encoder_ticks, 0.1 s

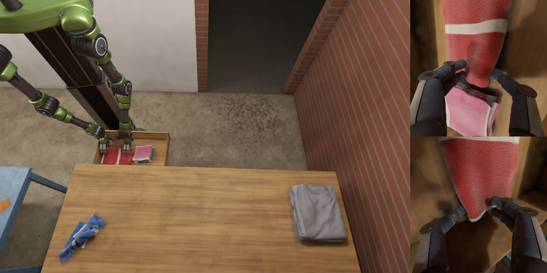R joints -73 -3 41 14 -43 76, 189 -53 673, 48 -17 -86, 84 -18 51, 42, tips 0 -30 145, 12 29 147, -12 29 147. L joints -28 -14 51 14 -46 0, 226 120 673, 45 -27 -85, -85 18 -50, 43, tips 0 30 145, 12 -30 146, -12 -29 147. Torso joints 827. Base. Camera 1040 579 2293, -45 10 -89, 20 98 0
1222,2017,2515,2204,1559,2918,42,0,-30,145,12,29,147,-12,29,147,1734,1886,2629,2205,1527,2044,43,0,30,145,12,-30,146,-12,-29,147,827,0,0,2048

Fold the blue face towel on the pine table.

1195,1985,2587,2208,1520,2948,43,0,-30,145,12,29,147,-12,29,147,1719,1848,2692,2203,1505,2064,43,0,30,146,12,-30,146,-12,-29,147,827,0,0,2048
